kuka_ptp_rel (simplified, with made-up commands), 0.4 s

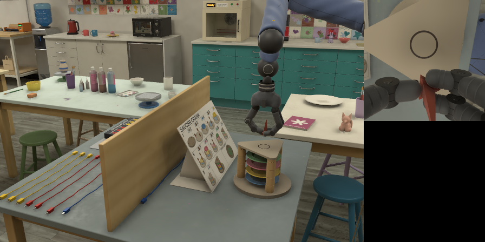R joints 107 22 -113 128 -68 3 12, 551 -23 246, 0 0 -100, -100 -2 0, 3, tips 0 -15 159, 15 11 160, -15 9 160. Torso joints 775. Base. Camera 312 1338 786, 37 -86 -34, -92 -39 -2

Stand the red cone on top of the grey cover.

PTP_REL {A1 -1.75, A2 1.97, A3 -1.54, A4 -0.15, A5 0.24, A6 -2.41, A7 -2.41}
GRIP(0.0)
